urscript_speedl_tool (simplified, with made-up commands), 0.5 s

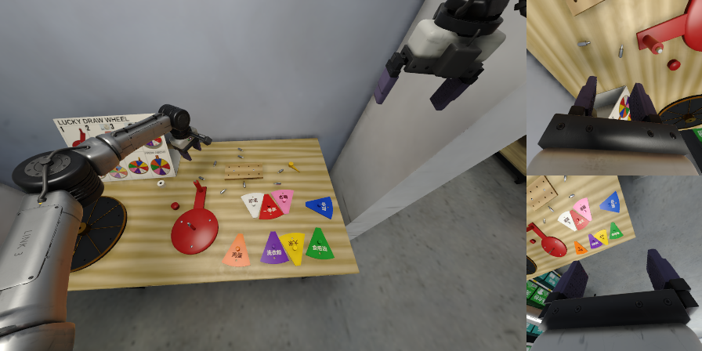R 276 191 307, 0 100 0, 98 0 -18, 94. L -298 555 490, 0 100 0, -47 0 -88, 52. Base. Head 11 56. Camera 737, 0 83 56, 100 0 0

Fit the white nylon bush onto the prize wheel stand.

right: speedl(in_tool([0.000, 0.000, 0.000, 0.00, 0.00, 0.00]), a=5)
right: rq_move(0)
left: speedl(in_tool([-0.159, 0.168, 0.150, 0.00, 0.00, -0.71]), a=5)
left: rq_move(114)
set_base([0.000, 0.000, 0.000])
set_head([0.00, 0.00])
